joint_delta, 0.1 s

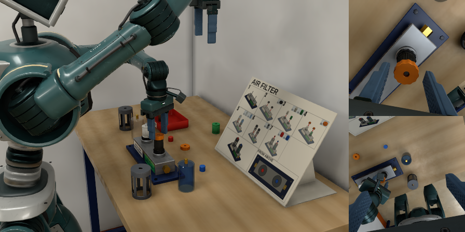R joints 124 5 -86 52 -66 115 -126, 480 -27 477, 0 0 -100, 0 -100 0, 110. L joints 85 41 -91 120 -95 88 -152, 371 126 137, 0 0 -100, -78 -63 0, 50. Torso joints 452. Base. Camera 156 -1096 674, 20 91 -36, 98 -22 -1

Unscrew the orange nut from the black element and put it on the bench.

L494499493497491493399460 B500500500
